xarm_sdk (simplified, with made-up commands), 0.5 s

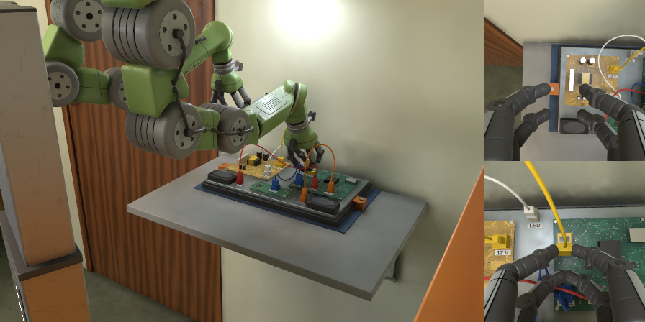R 638 33 89, 40 17 -90, 40 -92 0, 13, tips 19 -13 146, 18 15 146, -18 6 145, -18 -4 146. L 517 249 211, 26 13 -96, 41 -91 -1, 35, tips 19 25 147, 18 -25 147, -18 -25 146, -18 25 147. Base. Camera -212 -920 618, 51 77 -38, 84 -55 0
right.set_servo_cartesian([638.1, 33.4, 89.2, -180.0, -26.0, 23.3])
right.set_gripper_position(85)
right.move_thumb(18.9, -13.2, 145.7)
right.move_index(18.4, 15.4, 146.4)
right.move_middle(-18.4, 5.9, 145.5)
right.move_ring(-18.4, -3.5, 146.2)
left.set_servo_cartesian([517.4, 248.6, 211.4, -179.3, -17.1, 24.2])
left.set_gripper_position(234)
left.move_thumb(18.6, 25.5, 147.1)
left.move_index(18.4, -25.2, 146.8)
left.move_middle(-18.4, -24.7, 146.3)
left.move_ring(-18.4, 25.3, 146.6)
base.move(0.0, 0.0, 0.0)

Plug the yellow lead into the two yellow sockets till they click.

right.set_servo_cartesian([655.4, 40.6, 77.7, -180.0, -32.3, 23.3])
right.set_gripper_position(0)
right.move_thumb(18.3, 15.9, 128.7)
right.move_index(18.4, -27.1, 118.3)
right.move_middle(-18.4, -33.1, 115.9)
right.move_ring(-18.4, 36.5, 113.7)
left.set_servo_cartesian([517.3, 248.4, 211.3, -179.2, -17.1, 24.2])
left.set_gripper_position(236)
left.move_thumb(18.6, 26.2, 146.7)
left.move_index(18.4, -25.1, 146.8)
left.move_middle(-18.4, -24.9, 147.1)
left.move_ring(-18.4, 25.1, 147.3)
base.move(0.1, 0.1, 0.0)
